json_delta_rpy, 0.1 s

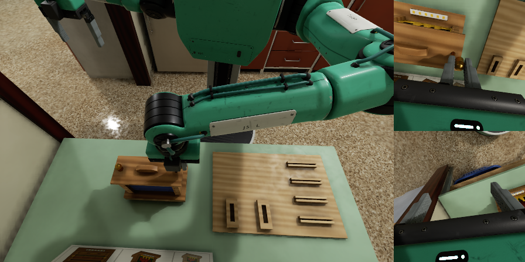R 345 -388 336, 0 0 -100, 0 100 0, 110. L 602 -19 191, -1 0 -100, -21 98 1, 17. Base. Camera 768 82 656, -51 -15 -85, -25 97 -2

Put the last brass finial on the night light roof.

{"left": {"position": {"x": 0.4, "y": -1.4, "z": 0.4}, "grip": 0.00}}
